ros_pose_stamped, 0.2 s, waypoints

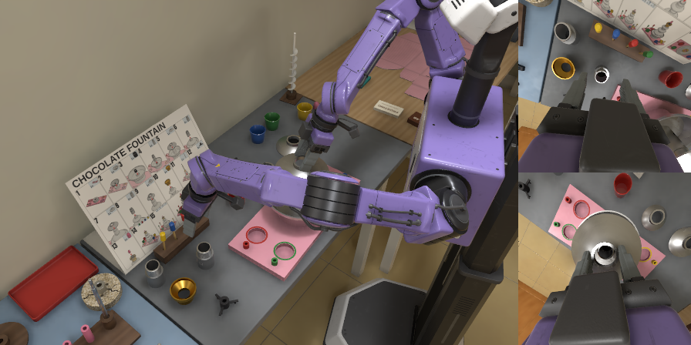R 405 38 230, 30 16 -94, 47 -88 0, 49. L 615 284 170, 24 -2 -97, -11 -99 -1, 62. Base. Camera 208 963 1116, 23 -67 -71, -95 -33 0
right_pose: {position: {x: 0.4046, y: 0.0376, z: 0.2298}, orientation: {x: -0.956, y: -0.239, z: -0.167, w: 0.042}}
right_gripper: {position: 0.0492}
left_pose: {position: {x: 0.6148, y: 0.2840, z: 0.1701}, orientation: {x: 0.991, y: -0.055, z: 0.119, w: 0.003}}
left_gripper: {position: 0.0622}
base: {forward: 0.0000, left: 0.0000, turn_left: 0.000}

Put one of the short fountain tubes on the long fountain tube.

right_pose: {position: {x: 0.4035, y: 0.0383, z: 0.2277}, orientation: {x: -0.954, y: -0.243, z: -0.167, w: 0.043}}
right_gripper: {position: 0.0392}
left_pose: {position: {x: 0.6577, y: 0.3328, z: 0.1447}, orientation: {x: 0.989, y: -0.033, z: 0.146, w: -0.001}}
base: {forward: 0.0000, left: 0.0000, turn_left: 0.001}
